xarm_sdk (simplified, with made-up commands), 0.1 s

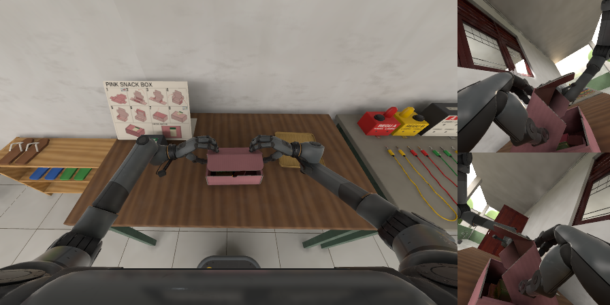R 517 -117 920, -3 83 -55, 19 55 82, 59, tips 17 9 123, 27 85 125, 6 85 125, -16 85 121. L 513 74 921, 2 -84 -54, -22 53 -82, 59, tips 17 -9 123, 27 -85 125, 6 -84 125, -16 -84 121. Base. Head 0 52. Camera 126 0 1426, 62 0 -78, 0 -100 0
right.set_servo_cartesian([516.9, -117.2, 919.8, 124.1, -10.3, 175.1])
right.set_gripper_position(525)
right.move_thumb(17.0, 9.2, 123.4)
right.move_index(27.1, 85.3, 124.9)
right.move_middle(5.6, 84.6, 124.8)
right.move_ring(-16.0, 85.1, 121.3)
left.set_servo_cartesian([513.4, 73.6, 920.9, -123.5, -10.3, -172.0])
left.set_gripper_position(526)
left.move_thumb(17.1, -8.6, 123.0)
left.move_index(27.0, -84.6, 124.9)
left.move_middle(5.6, -84.5, 124.8)
left.move_ring(-15.9, -84.4, 120.9)
base.move(0.0, 0.0, 0.0)
head.move(0.0, 51.5)

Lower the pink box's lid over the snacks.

right.set_servo_cartesian([515.2, -116.0, 917.5, 123.9, -9.1, 175.9])
right.set_gripper_position(512)
right.move_thumb(17.3, 9.5, 123.4)
right.move_index(27.1, 83.3, 124.9)
right.move_ring(-16.3, 84.8, 121.3)
left.set_servo_cartesian([512.2, 72.8, 919.3, -123.5, -9.3, -172.6])
left.set_gripper_position(517)
left.move_thumb(17.5, -9.0, 123.1)
left.move_index(26.9, -84.6, 124.4)
left.move_middle(5.6, -84.7, 124.8)
left.move_ring(-16.4, -84.3, 120.9)
